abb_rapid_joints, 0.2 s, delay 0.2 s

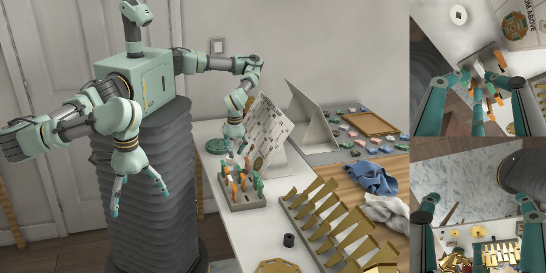R joints 116 85 -99 116 -128 131 75, 333 -451 372, 0 0 -100, 0 100 0, 142, tips 0 -82 147, 71 41 147, -71 41 147. L joints 81 44 -107 130 -137 93 101, 345 191 151, 0 0 -100, 77 64 0, 31, tips 0 23 147, 21 -12 147, -20 -11 147. Torso joints 432. Base. Camera 871 -1027 969, -42 77 -49, 88 47 -3
T_ROB_R: MoveAbsJ [115.9,85.2,-99.3,116.1,-127.5,130.5,74.8], vmax, fine, tool0;
T_ROB_R: g_MoveTo 142.1;
T_ROB_R: Set_thumb [0.0,-81.8,146.7];
T_ROB_R: Set_index [70.8,40.8,146.7];
T_ROB_R: Set_middle [-70.7,40.8,146.7];
T_ROB_L: MoveAbsJ [81.4,44.0,-106.6,129.8,-137.0,92.6,100.9], vmax, fine, tool0;
T_ROB_L: g_MoveTo 30.7;
T_ROB_L: Set_thumb [0.0,23.0,146.6];
T_ROB_L: Set_index [20.6,-11.9,146.6];
T_ROB_L: Set_middle [-20.3,-11.5,147.0];
Set_torso [431.6];
Set_base [0.0,0.0,0.0];

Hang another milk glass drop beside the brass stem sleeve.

T_ROB_R: Set_index [70.7,40.8,146.8];
T_ROB_L: MoveAbsJ [75.6,42.9,-108.2,125.9,-141.8,89.2,101.5], vmax, fine, tool0;
T_ROB_L: g_MoveTo 19.6;
T_ROB_L: Set_thumb [0.0,18.0,146.6];
T_ROB_L: Set_index [16.1,-8.6,146.6];
T_ROB_L: Set_middle [-15.3,-8.5,147.0];
Set_base [0.1,-0.1,0.0];
